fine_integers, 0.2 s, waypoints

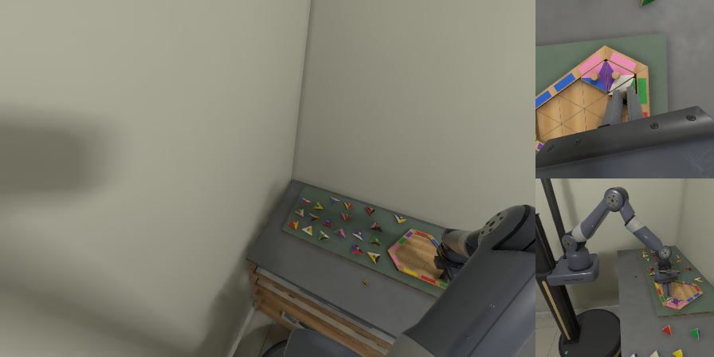R 555 -288 50, 7 -37 -93, -98 -20 1, 10. Base. Camera 17 190 768, 68 33 -66, 44 -90 0
55542,-28761,4999,22142,-18055,4262,1049,0,0,0

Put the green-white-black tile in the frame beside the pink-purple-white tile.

55407,-29079,4427,22217,-17985,4277,0,6,18,6
